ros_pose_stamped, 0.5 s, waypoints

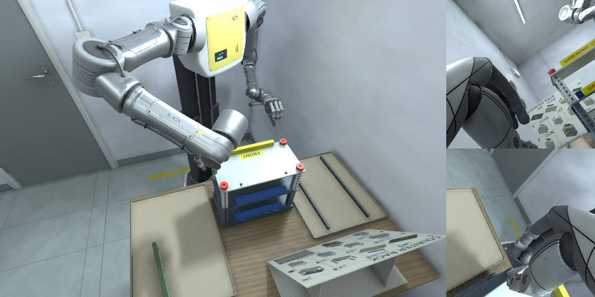R 443 -422 292, 10 9 -99, -99 -4 -10, 23, tips 15 31 134, 26 70 136, 7 70 135, -11 43 72. L 369 80 163, 75 -52 -42, -34 24 -91, 19, tips 12 -8 134, 22 -42 120, 5 -43 116, -11 -41 115. Base. Camera 825 -733 871, -50 50 -71, 72 70 -2
right_pose: {position: {x: 0.4431, y: -0.4220, z: 0.2920}, orientation: {x: -0.722, y: 0.689, z: -0.006, w: 0.066}}
right_gripper: {position: 0.0227}
right_thumb: {thumb_x: 0.0153, thumb_y: 0.0311, thumb_z: 0.1343}
right_index: {index_x: 0.0259, index_y: 0.0699, index_z: 0.1359}
right_middle: {middle_x: 0.0068, middle_y: 0.0700, middle_z: 0.1354}
right_ring: {ring_x: -0.0105, ring_y: 0.0434, ring_z: 0.0715}
left_pose: {position: {x: 0.3695, y: 0.0803, z: 0.1629}, orientation: {x: -0.388, y: 0.747, z: -0.477, w: 0.250}}
left_gripper: {position: 0.0186}
left_thumb: {thumb_x: 0.0116, thumb_y: -0.0079, thumb_z: 0.1336}
left_index: {index_x: 0.0217, index_y: -0.0419, index_z: 0.1197}
left_middle: {middle_x: 0.0054, middle_y: -0.0434, middle_z: 0.1162}
left_ring: {ring_x: -0.0110, ring_y: -0.0411, ring_z: 0.1152}
base: {forward: 0.0000, left: 0.0000, turn_left: 0.000}

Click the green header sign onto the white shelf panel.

right_pose: {position: {x: 0.4570, y: -0.5841, z: 0.2202}, orientation: {x: -0.890, y: 0.451, z: -0.039, w: 0.053}}
right_gripper: {position: 0.0226}
right_thumb: {thumb_x: 0.0152, thumb_y: 0.0309, thumb_z: 0.1342}
right_index: {index_x: 0.0259, index_y: 0.0698, index_z: 0.1359}
right_middle: {middle_x: 0.0068, middle_y: 0.0700, middle_z: 0.1355}
right_ring: {ring_x: -0.0106, ring_y: 0.0438, ring_z: 0.0712}
left_pose: {position: {x: 0.3693, y: 0.0799, z: 0.1628}, orientation: {x: -0.388, y: 0.747, z: -0.477, w: 0.251}}
left_thumb: {thumb_x: 0.0113, thumb_y: -0.0078, thumb_z: 0.1335}
left_index: {index_x: 0.0215, index_y: -0.0416, index_z: 0.1199}
left_middle: {middle_x: 0.0054, middle_y: -0.0433, middle_z: 0.1161}
left_ring: {ring_x: -0.0110, ring_y: -0.0410, ring_z: 0.1152}
base: {forward: 0.0000, left: -0.0001, turn_left: 0.000}
